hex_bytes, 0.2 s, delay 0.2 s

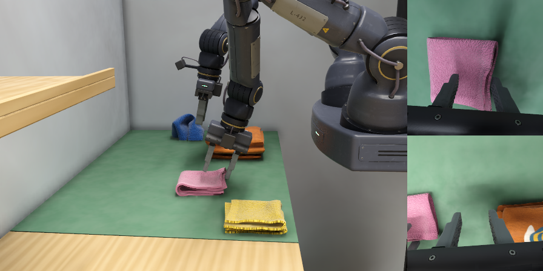R -15 267 1237, -20 98 2, 12 0 99, 41. L 28 367 1059, -32 95 4, 94 32 -9, 49. Base. Camera 1192, 0 25 97, 100 2 0

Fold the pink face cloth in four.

800800800800800800A127FD8167A37897F480282E800800800
